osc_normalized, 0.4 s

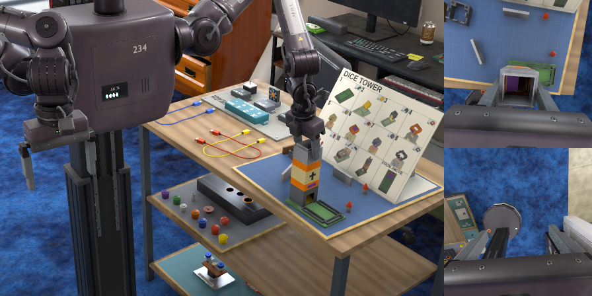R 366 -249 1211, 0 0 -100, 0 -100 0, 110. L 212 509 985, -2 22 -97, 100 9 0, 57. Base. Camera 1440 -571 1861, -74 48 -48, 53 85 2

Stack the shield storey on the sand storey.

[0.000, 0.000, 0.000, 0.000, 0.000, 0.000, -1.00, 0.000, 0.002, -0.001, 0.004, -0.004, -0.001, -0.38, 0.000, 0.000, 0.000]
